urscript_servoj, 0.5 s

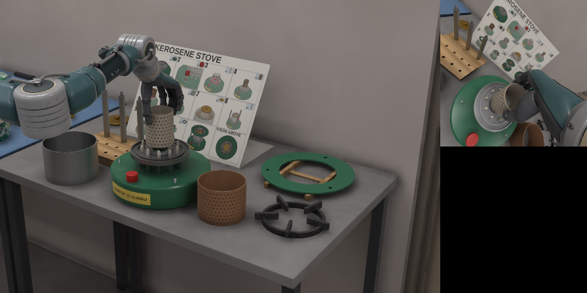R joints 43 91 -36 102 90 -59 3, 495 -434 206, 0 0 -100, 99 15 0, 64, tips 14 7 124, 21 85 125, 4 87 126, -12 82 122, -27 82 109. Torso joints 618. Base. Camera -745 -1508 840, 75 53 -40, 58 -81 1
servoj([0.7500, 1.5840, -0.6349, 1.7774, 1.5670, -1.0341, 0.0546])
rq_move(85)
set_thumb([0.014, 0.007, 0.124])
set_index([0.021, 0.085, 0.125])
set_middle([0.004, 0.087, 0.126])
set_ring([-0.012, 0.082, 0.122])
set_little([-0.027, 0.082, 0.109])
set_torso([0.618])
set_base([0.000, 0.000, 0.0000])

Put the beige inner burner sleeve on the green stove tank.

servoj([0.7298, 1.5928, -0.6551, 1.7836, 1.5647, -0.9927, 0.0568])
rq_move(124)
set_thumb([0.014, 0.019, 0.124])
set_index([0.020, 0.079, 0.125])
set_middle([0.004, 0.083, 0.125])
set_ring([-0.012, 0.081, 0.122])
